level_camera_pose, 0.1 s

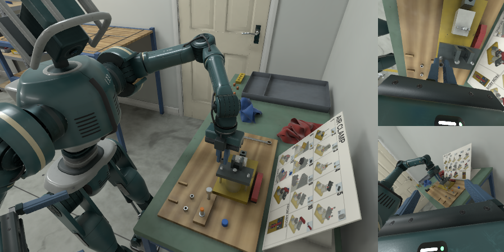R -235 393 231, 84 7 53, 49 30 -82, 110. L 96 547 545, 0 100 0, 89 0 -46, 12. Base. Camera 1542, -2 60 80, 100 3 0
R441598308584507553549530418110 L524637386500600500589500454012 B500500500

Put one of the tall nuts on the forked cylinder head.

L524638386500600501589500454000
